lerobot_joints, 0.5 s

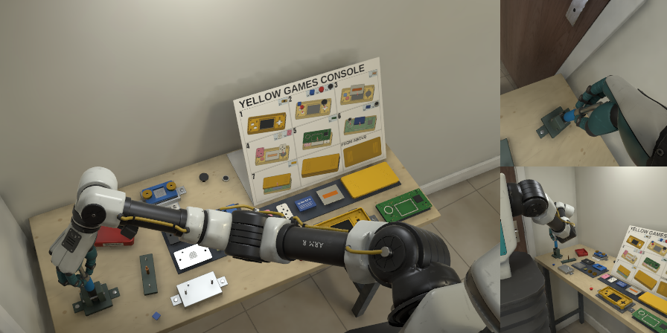R joints 40 35 68 56 -87 -49, 562 -430 937, 0 0 -100, 77 64 -1, 8, tips 15 36 124, 24 60 125, 6 59 125, -9 40 61, -21 40 54. Torso joints 381. Base. Camera 361 111 1993, -16 -57 -80, -97 22 4
{"j1.pos": 40.5, "j2.pos": 34.6, "j3.pos": 68.2, "j4.pos": 56.4, "j5.pos": -86.9, "j6.pos": -48.7, "grip.pos": 9, "thumb_x.pos": 15.2, "thumb_y.pos": 35.7, "thumb_z.pos": 124.1, "index_x.pos": 23.5, "index_y.pos": 59.7, "index_z.pos": 125.0, "middle_x.pos": 5.8, "middle_y.pos": 58.7, "middle_z.pos": 124.5, "ring_x.pos": -9.4, "ring_y.pos": 40.1, "ring_z.pos": 60.9, "little_x.pos": -20.5, "little_y.pos": 39.8, "little_z.pos": 54.4, "t1.pos": 380.5, "forward.pos": 0.0, "left.pos": 0.0, "turn_left.pos": 0.0}

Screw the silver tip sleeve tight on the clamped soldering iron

{"j1.pos": 28.1, "j2.pos": 27.1, "j3.pos": 87.4, "j4.pos": 18.2, "j5.pos": -78.5, "j6.pos": 12.5, "grip.pos": 0, "thumb_x.pos": 16.9, "thumb_y.pos": 51.0, "thumb_z.pos": 118.6, "index_x.pos": 22.0, "index_y.pos": 51.5, "index_z.pos": 122.2, "middle_x.pos": 5.8, "middle_y.pos": 52.2, "middle_z.pos": 121.6, "ring_x.pos": -9.5, "ring_y.pos": 41.0, "ring_z.pos": 57.5, "little_x.pos": -20.8, "little_y.pos": 40.5, "little_z.pos": 51.6, "t1.pos": 380.6, "forward.pos": 0.1, "left.pos": 0.0, "turn_left.pos": 0.0}
